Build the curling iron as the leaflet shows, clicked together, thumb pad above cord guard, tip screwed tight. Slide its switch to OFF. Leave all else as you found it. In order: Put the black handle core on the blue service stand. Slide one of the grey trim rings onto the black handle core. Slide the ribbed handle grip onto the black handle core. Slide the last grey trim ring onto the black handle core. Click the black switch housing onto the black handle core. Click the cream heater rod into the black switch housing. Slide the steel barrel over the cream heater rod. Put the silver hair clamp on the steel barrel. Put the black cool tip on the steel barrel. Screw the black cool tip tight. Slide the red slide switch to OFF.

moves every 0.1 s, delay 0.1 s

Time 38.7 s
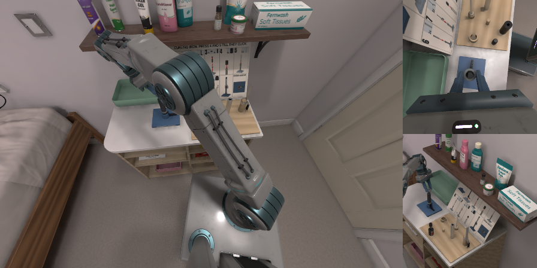C558 R454610379540591512531498405027e494546312

R500505500
R500504500
R500503500
hold
hold
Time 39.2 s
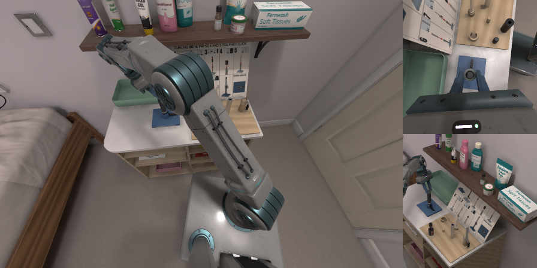C558 R454612379540591512531498405027e494546312

R500505500501500501500
R500510500
R500511500
R500510500
R501507500
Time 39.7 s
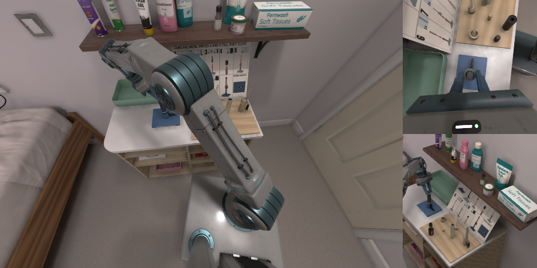C558 R454616379539591512531499405027e494546312

R500504500
hold
hold
hold
R500500500
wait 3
